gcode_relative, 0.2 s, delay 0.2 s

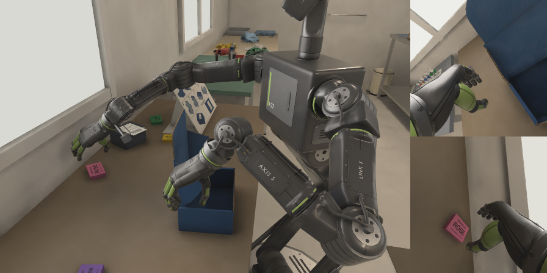R 692 -252 898, 13 -48 -87, 96 27 -1, 80, tips 15 -1 124, 21 95 126, 4 94 125, -13 95 122, -28 96 107. L 438 196 967, -3 1 -100, -92 38 3, 45, tips 15 -17 124, 21 -76 126, 4 -76 125, -12 -78 122, -27 -79 109. Base. Camera 571 774 1435, -25 -86 -44, -96 28 0

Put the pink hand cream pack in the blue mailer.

T1 G91 G1 X1.5 Y-8.8 Z-30.4 A0.0 B0.0 C-1.3 S80.5
T2 G91 G1 X-0.4 Y0.0 Z0.2 A0.0 B0.0 C0.0 S44.5
